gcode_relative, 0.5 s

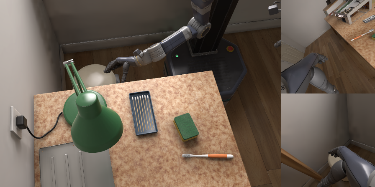R 234 -614 616, 54 -60 -59, -80 -58 -14, 96, tips 15 -12 123, 21 106 124, 4 106 125, -13 107 122, -28 104 102. L 468 -30 985, 0 0 -100, -100 -8 0, 96, tips 15 12 123, 21 -106 124, 4 -106 125, -13 -107 122, -28 -104 102. Camera 935 -647 1810, -44 11 -89, 17 98 3

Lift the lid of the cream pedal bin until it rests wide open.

T1 G91 G1 X-32.8 Y45.8 Z-104.4 A10.2 B-5.5 C-10.3 S96.0
